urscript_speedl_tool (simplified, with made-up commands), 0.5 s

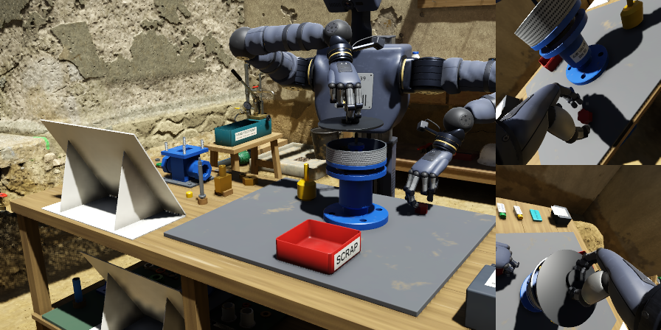R 242 257 1299, 0 100 0, 0 0 -100, 34, tips 16 23 124, 24 72 125, 5 72 125, -10 41 57, -22 41 52. L 432 488 1313, 0 100 0, 86 0 50, 46, tips 15 -16 124, 24 -77 125, 6 -77 125, -10 -40 66, -22 -39 59. Camera 536, -1 27 96, 100 5 0

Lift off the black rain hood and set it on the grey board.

right: speedl(in_tool([-0.189, -0.098, 0.016, 0.00, 0.01, -0.20]), a=5)
right: rq_move(205)
right: set_thumb([0.000, 0.000, 0.000])
right: set_index([0.000, 0.000, 0.000])
right: set_middle([0.000, 0.000, 0.000])
right: set_ring([-0.002, 0.001, -0.001])
right: set_little([0.000, 0.000, 0.000])
left: speedl(in_tool([0.000, 0.000, 0.000, 0.00, 0.00, 0.00]), a=5)
left: rq_move(134)
left: set_thumb([0.000, 0.000, 0.000])
left: set_index([0.000, 0.000, 0.000])
left: set_middle([0.000, 0.000, 0.000])
left: set_ring([0.000, 0.000, 0.000])
left: set_little([0.000, 0.000, 0.000])
